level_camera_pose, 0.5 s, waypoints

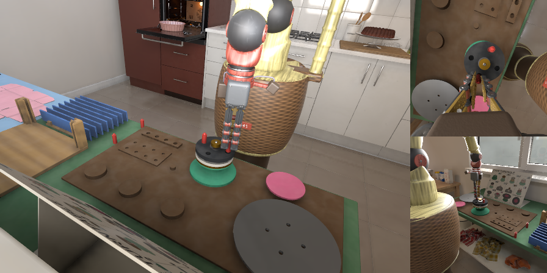R 94 345 539, 0 100 0, 15 0 99, 12. Camera 483, 4 53 85, 100 -7 0
R524586385500600500515500599012

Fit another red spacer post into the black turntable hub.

R523587385501600500516500599008
